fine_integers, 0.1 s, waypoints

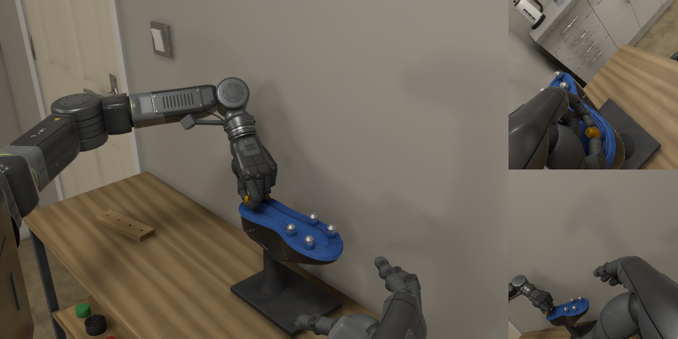R 463 -98 356, -21 95 -22, 93 27 25, 96, tips 15 -12 123, 21 106 124, 4 106 125, -13 107 122, -28 104 102. L 465 418 205, 0 -1 -100, -14 99 -1, 6, tips 18 -32 106, 18 -61 108, 7 -44 64, -9 -41 58, -22 -40 52. Base. Camera 246 -622 785, 20 88 -43, 97 -24 -6
46285,-9828,35578,-10127,-16625,-11201,9600,1496,-1204,12306,2111,10565,12424,396,10633,12532,-1254,10669,12162,-2813,10437,10222,46547,41771,20504,2253,-31331,119,564,1798,-3176,10627,1810,-6053,10779,653,-4427,6421,-937,-4115,5788,-2181,-4011,5248,0,0,0

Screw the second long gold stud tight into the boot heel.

46274,-9849,35582,-10123,-16620,-11234,9600,1492,-1200,12307,2112,10562,12425,393,10631,12533,-1256,10666,12164,-2815,10434,10224,46550,41887,20507,9340,-29952,75,1099,1798,-2801,10638,1813,-6403,10730,651,-4427,6395,-973,-4142,5805,-2094,-4016,5248,-59,-2,2
